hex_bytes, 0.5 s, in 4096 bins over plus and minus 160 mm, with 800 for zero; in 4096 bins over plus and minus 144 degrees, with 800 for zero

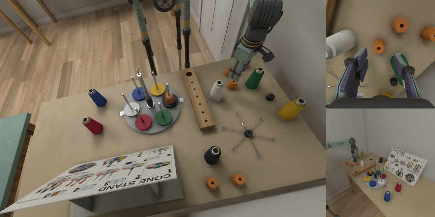R 253 542 458, 0 100 0, 76 0 65, 55. Base. Camera 646, -11 87 49, 99 13 0

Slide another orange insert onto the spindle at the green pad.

81E7CAAA58008008008BB800800800
